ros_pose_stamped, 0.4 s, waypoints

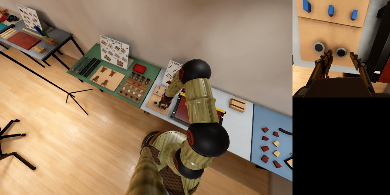R 413 205 61, 0 0 -100, 20 -98 0, 65. Base. Camera 31 222 1053, 36 18 -92, 44 -90 0
pose: {position: {x: 0.4128, y: 0.2046, z: 0.0609}, orientation: {x: 0.995, y: 0.102, z: 0.002, w: 0.001}}
gripper: {position: 0.0645}
base: {forward: 0.0000, left: 0.0000, turn_left: 0.000}

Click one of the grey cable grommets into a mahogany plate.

pose: {position: {x: 0.4129, y: 0.2060, z: 0.0423}, orientation: {x: 0.995, y: 0.102, z: 0.003, w: 0.000}}
base: {forward: -0.0001, left: 0.0002, turn_left: 0.000}
